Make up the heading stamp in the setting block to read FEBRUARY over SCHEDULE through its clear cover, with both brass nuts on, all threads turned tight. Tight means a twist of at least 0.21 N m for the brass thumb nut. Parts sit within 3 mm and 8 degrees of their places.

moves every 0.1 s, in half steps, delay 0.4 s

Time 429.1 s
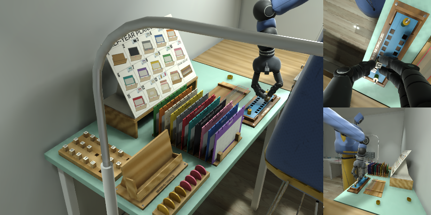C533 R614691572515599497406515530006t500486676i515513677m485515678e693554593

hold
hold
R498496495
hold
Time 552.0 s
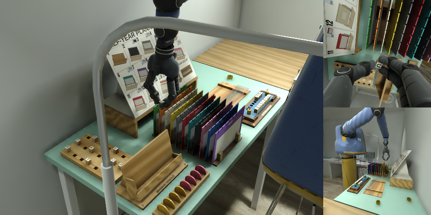C533 R506656509493600502578507437006t500486676i515512677m485515678e582534584

R608500571503580499500e616508533
R607500568503578497500e617508529
R605502568503578497500e619512524
R605510568503580497500e621514518
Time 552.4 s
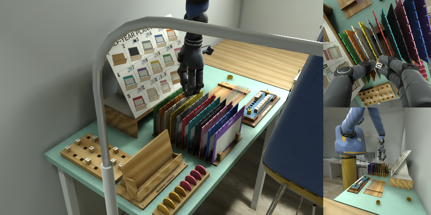C533 R530656525494600507527508404006t500486676i515512677m485515678e606530593

R604524565503582497500e610498508
R600538564503582497500e606510506
R593550561503580497500e606536506
R592560558503578497500e605550504
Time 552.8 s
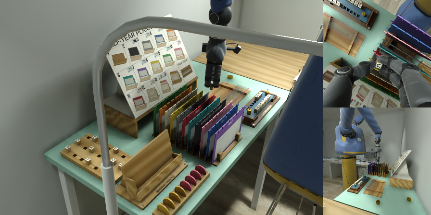C533 R551656539499600509474509404006t500486676i515512677m485515678e626531597

R592562558501578496500e605554497
R590558558501578496500e609554492
R583556553503570497500e602560488
R572550547503562497500
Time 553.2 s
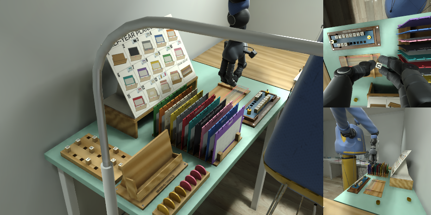C533 R577667556507599508418510444006t500486676i515512677m485515678e656538599

R555546535501554496500
R537542522501544496500
R517534511503530499500
R506526502502520501500
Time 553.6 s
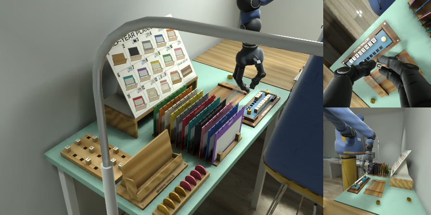C533 R594679568512599504401512491006t500486676i515512677m485515678e674547598

R501512498500510500500
hold
hold
R501496496502500501500
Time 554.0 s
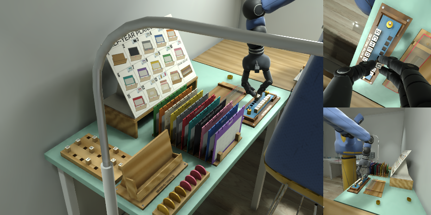C533 R603689574514599499404514525006t500486676i515512677m485515678e683554596

hold
R499500496i500499500m500494498
R498506495503502499500
R499508496
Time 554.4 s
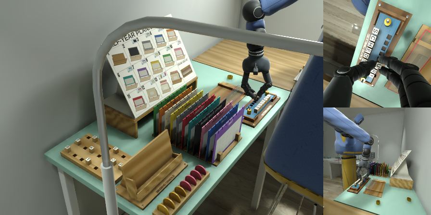C533 R603691574514599498406514530006t500486676i515512677m485515678e683555596

R499506497
R499506497e496502501
R501506496e496498501
R501504498e498504499
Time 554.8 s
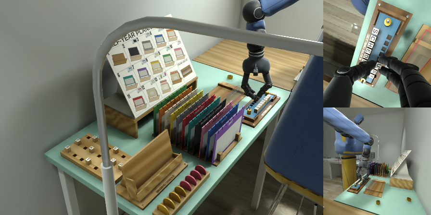C533 R603692574515599499406514531005t500486676i515512677m485515678e682555596

R501504498
R501504496
hold
hold
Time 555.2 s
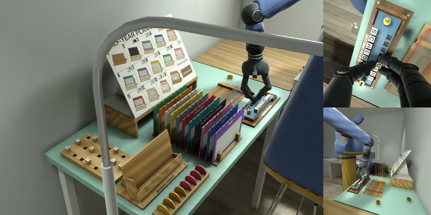C533 R603694574515599500406514531005t500486676i515512677m485515678e680555597

hold
hold
hold
R499496496
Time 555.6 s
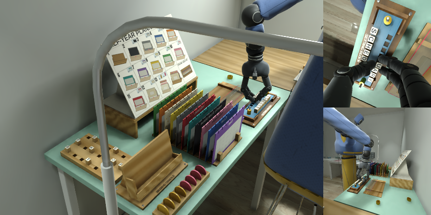C533 R603695574515599500406514531005t500486676i515512677m485515678e680556597

hold
R499496497
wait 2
Rt500502500m500496499
Rt500501500m500499500
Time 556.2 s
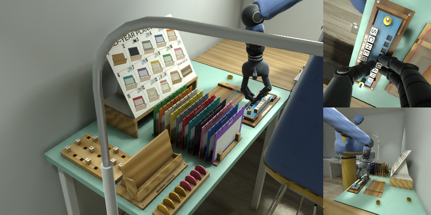C533 R603695573515599500406514531005t500486676i515512678m485515678e680556597

Rt500499500i500501500m500501500
Rt500498500i500503500m500502500
Rt500497499i500504500m500503499
Rt500497500i500504500m500503500
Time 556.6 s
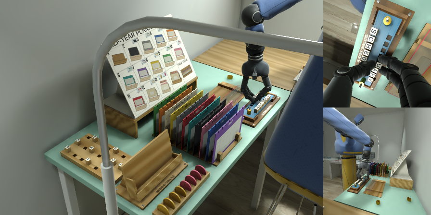C533 R603695573515599500406514531006t500486676i515512678m485515678e680556597

hold
Rt500498500i500503500
R501494496t500496500i500504500m500502500
R501478496
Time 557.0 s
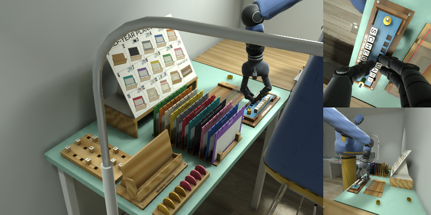C533 R603695573515599500406514531010t500483676i515514677m485517678e680556597

R496462494500498500500
R476450483500480500500
R451442470502462501500e452470510
R430434458502444501500e429458515
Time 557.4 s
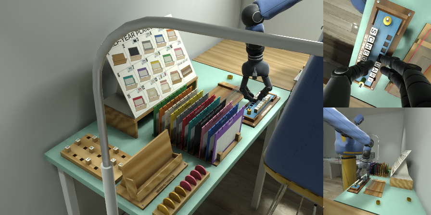C533 R603695573515599500406514531016t500481676i515518677m485519678e680555597

R416430449499432502500e415458512
R413428445499428502500e410456508
R411426445499426502500e411454504
R411430445497426501500e411454500
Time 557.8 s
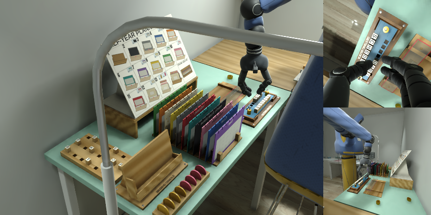C533 R598685570514599502402513517020t500478676i515520678m485520678e676551598

R410438444497428501500e410458495
R403456440497428501500e404466495
R397474437497426501500e395480490
R393486438497426501500e396490488
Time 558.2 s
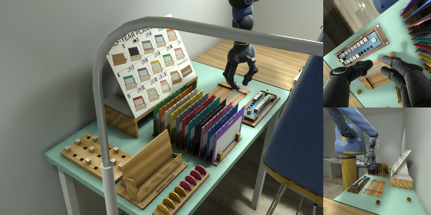C533 R578669559509599509408512463020t500478676i515520678m485520678e655540600

R395496437496428501500e396496482
R394498434496428501500e397496478
R396498435497428501500e403500476
R393496436497426503500e408502471
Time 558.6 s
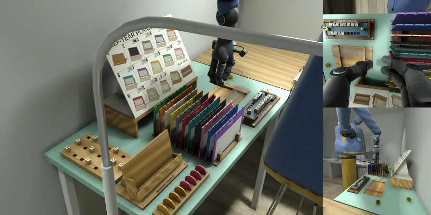C533 R554659545502599511449511415020t500478676i515520678m485520678e623530597

R393496438497426501500e410500468
R393496436497428501500e411502464
R391498435497426501500e412502460
R391498435498426499500e412500456
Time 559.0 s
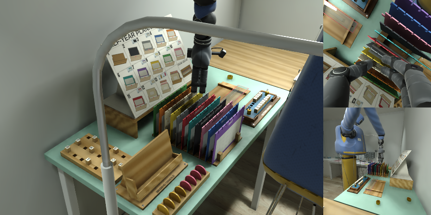C533 R532659532498600509496509400020t500478676i515520678m485520678e604529592

R393500438498428499500e415500452
R395506439498428499500e416506449
R393512442498426499500e415506442
R389518449499426502500
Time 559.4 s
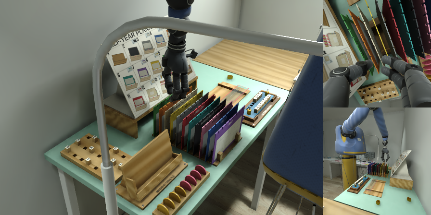C533 R508659518494600505551507414020t500478676i515520678m485520678e582528583

R385524461499426502500
R383534471500426500500
R385540478502428501500e416516419
R389546479502428501500
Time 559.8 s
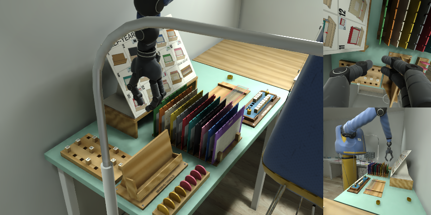C533 R481661503495600500592504462020t500478676i515520678m485520678e555528565

R390548480502428501500
R390552480501428503500
R392552482503428503500
R402548484503434503500e436566407
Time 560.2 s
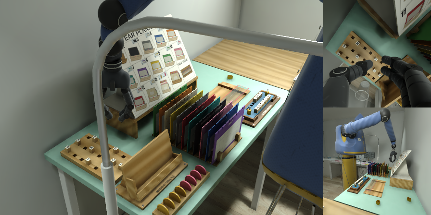C533 R458669497497600498599503511020t500478676i515520678m485520678e541531551

R414540486503442503500e453582430
R432536488503452503500e465586445
R450530492503462503500e474576454
R472528496503472503500e483558471
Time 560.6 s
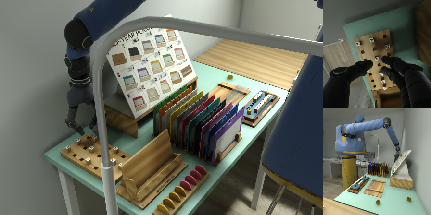C533 R433680493500600498578502563020t500478676i515520678m485520678e523538528

R491522501503482503500e492536487
R499512502e498524495
hold
R504498501500500500500
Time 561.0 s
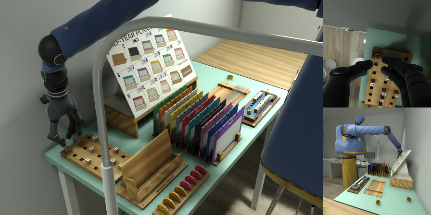C533 R417689489500600499548501588020t500478676i515520678m485520678e514554514

hold
hold
hold
hold
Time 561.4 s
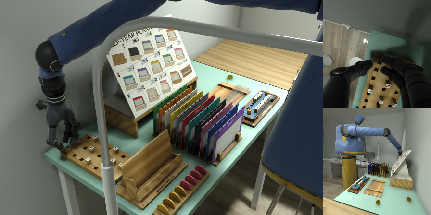C533 R415692489499600500541500591020t500478676i515520678m485520678e514559513

R504498499
hold
hold
R502498501
hold
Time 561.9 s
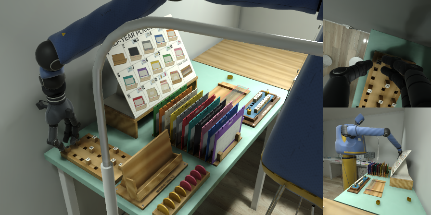C533 R416692490499600500540501591020t500478676i515520678m485520678e514559513

hold
R503508499
R503518499e498534495
R503520499e499542497
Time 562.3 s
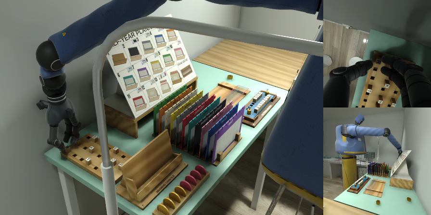C533 R416693490499600500540501591020t500478676i515520678m485520678e514559514

R503518499t500504500i500497500m500496500e501538496
R501510498i500496500m500495500e496526492
R503504497t500504500e499524496
R503500499t500504500i500496500m500495500e501526498
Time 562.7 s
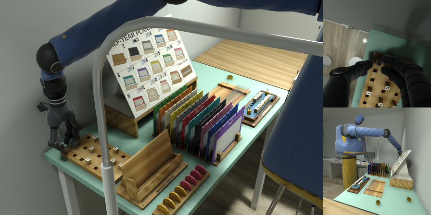C533 R416696490500600500540501591020t500478676i515520678m485520678e514563514

R503498499t500501500i500500501m500499500e499522497
R503484499t500502499i500499500m500498499
R503468499500504500500t500504498i500498499m500497498
R511456500500514500500t500502499i500498499m500498499
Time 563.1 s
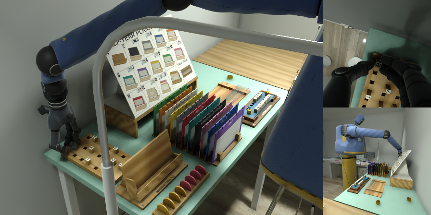C533 R416698490499600500541501591011t500483676i515516678m485515678e514567515

R527454501500528500500e514470531
R559454506498544499500e533470567
R590452511497558501500m500498500
R610452514496566501500t500502500
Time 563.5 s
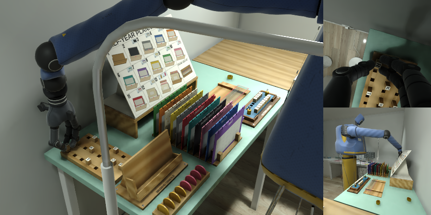C533 R417692490499600500545501589008t500484675i515515677m485514677e515564518

R616446514496572501500i500499500m500497500
R617448512496574499500t500503499i500498500m500497499
R619448513496576499500t500503499m500496499
R617448517498574499500t500504499
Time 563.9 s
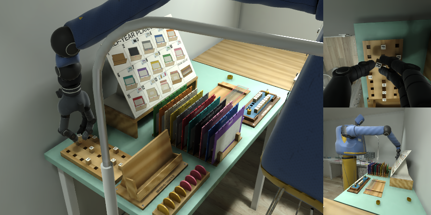C533 R431683492497600499573502568008t500484676i515515677m485515678e523559532

R615448524499574497500e579486577
R609448533497574497500i500498499m500495498e575438563
R606450542498574499500e572388547
R610454550500576500500e577382540
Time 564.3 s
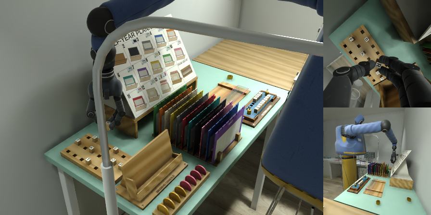C533 R457672495494600499598506518007t500485676i515514678m485514678e541558557

R611460553499576497500e586426546
R612470555499576497500e595474555
R612484560498576499500e601490556
R612494560500576500500e592468539
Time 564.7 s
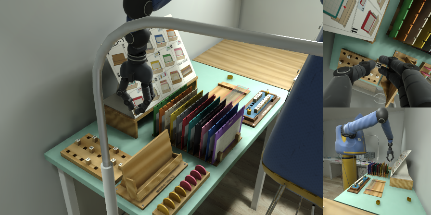C533 R484660506492600502589508455006t500485676i515513677m485514678e564537574

R612498560501576498500e593468536
R611498557501574498500e597494537
R613500558503574497500e604508542
R611500559503574497500e604506535
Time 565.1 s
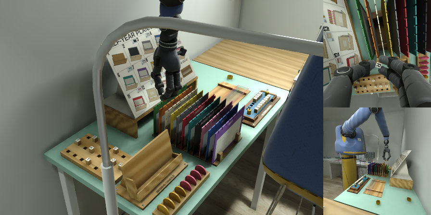C533 R506656518492600504555508417006t500485676i515513677m485514678e580532583

R611500559503574497500e611510534
R612502560501574498500e618512526
R611506559503576497500e619510524
R608518556503576497500e606494513
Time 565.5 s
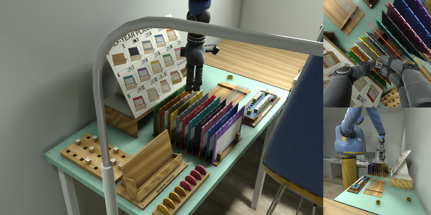C533 R534656533496600509493509401006t500485676i515513677m485514678e608529593

R606532555501576496500e604504507
R597546554501576496500e601532509
R594558551504574495500e598550510
R592564550504574495500e596554505
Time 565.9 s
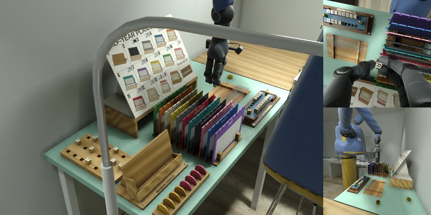C533 R556657545501599510446509417006t500485676i515513677m485514678e628530597

R591564548501572496500
R586558544501566496500e608562494
R576552538503558497500
R555548530503552499500
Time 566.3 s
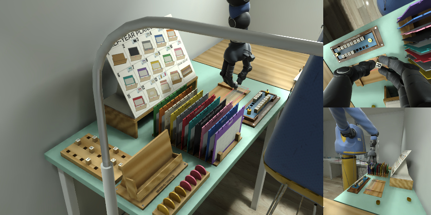C533 R578669558509599508409511461006t500485676i515513677m485514678e651535599

R536544519501542498500
R520536509501530498500
R508526503503520499500
R501514498502510501500
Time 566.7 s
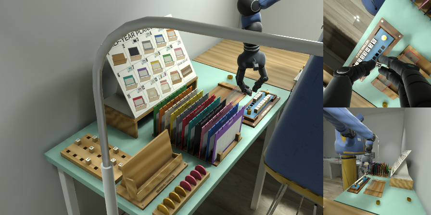C533 R596683568514599502401513509006t500485676i515513677m485514678e672548598

hold
R501496496500500500500
hold
hold
